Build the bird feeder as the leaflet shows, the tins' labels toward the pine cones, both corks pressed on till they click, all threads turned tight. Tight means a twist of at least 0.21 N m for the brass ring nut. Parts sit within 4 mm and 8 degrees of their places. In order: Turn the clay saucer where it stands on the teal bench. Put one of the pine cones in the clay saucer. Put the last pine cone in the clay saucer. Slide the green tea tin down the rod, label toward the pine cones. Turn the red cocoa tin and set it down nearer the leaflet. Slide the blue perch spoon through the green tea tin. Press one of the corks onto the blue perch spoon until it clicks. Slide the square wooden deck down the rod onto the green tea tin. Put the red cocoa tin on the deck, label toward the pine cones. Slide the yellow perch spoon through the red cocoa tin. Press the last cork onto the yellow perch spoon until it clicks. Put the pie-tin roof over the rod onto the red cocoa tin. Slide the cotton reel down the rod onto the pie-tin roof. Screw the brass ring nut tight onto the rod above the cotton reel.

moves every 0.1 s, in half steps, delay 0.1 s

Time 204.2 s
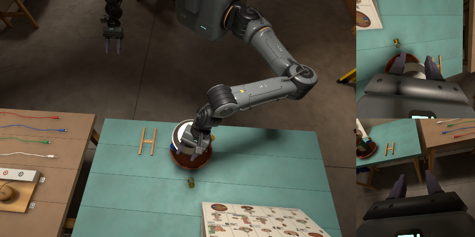C561 R407698459494557418400500508050e419644590 L501700316468591473409478534050e591640361

L514568461522474487500
L514570463522474487500
L513570465522474487500
L513570465521474485500
L512572464519474484500e409506492
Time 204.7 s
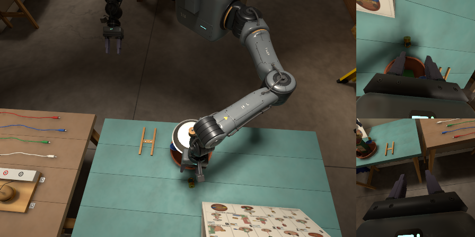C561 R407698459494557418400500508050e419644590 L505720305485598488401486506050e573643357

L513570465517474483500e397500498
L513562465515474483500e384508506
L511546471512480487500e385522517
L507530480507486490500e404526519
L506516489504492495500e445516514
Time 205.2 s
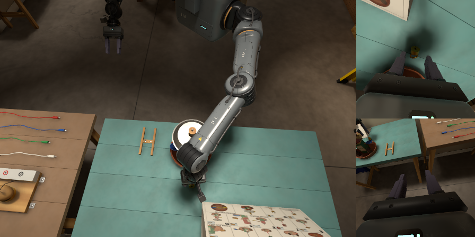C561 R407698459494557418400500508050e419644589 L508735298499600500401499485050e544647360

hold
L502500497
hold
L500504500
L500518500
